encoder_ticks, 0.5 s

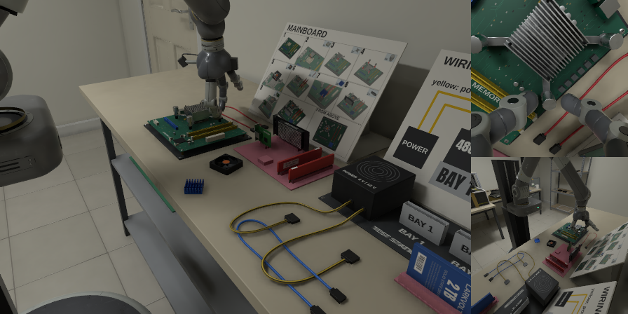R joints -6 31 8 107 -12 42 -42, 600 129 61, 9 8 -99, 72 68 12, 26, tips 0 -25 176, 30 125 157, 0 23 178, -30 125 157. Torso joints 700. Camera 143 -760 434, 44 76 -47, 86 -51 -2
1984,2400,2134,3262,1913,2531,1575,26,0,-25,176,30,125,157,0,23,178,-30,125,157,700

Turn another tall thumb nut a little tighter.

2046,2414,2197,3246,1883,2561,1374,11,0,-17,176,30,125,157,0,16,178,-30,125,157,700
